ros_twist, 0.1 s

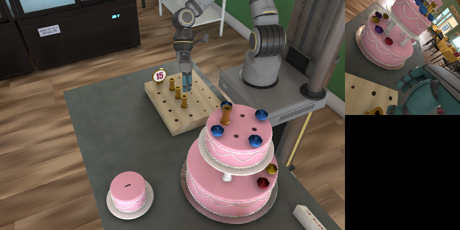R 361 -18 919, 0 0 -100, 44 90 0, 34, tips 13 16 104, 20 63 105, 6 63 105. Base. Camera 733 697 1571, -29 -65 -70, -91 42 -2

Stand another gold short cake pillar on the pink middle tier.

twist: {linear: {x: 0.001, y: -0.028, z: -0.104}, angular: {x: 0.03, y: 0.00, z: -0.25}}
gripper: {position: 0.034}
thumb: {thumb_x: 0.000, thumb_y: 0.000, thumb_z: 0.000}
index: {index_x: 0.000, index_y: 0.000, index_z: 0.000}
middle: {middle_x: 0.000, middle_y: 0.000, middle_z: 0.000}
cmd_vel: {linear: {x: 0.000, y: 0.000}, angular: {z: 0.00}}
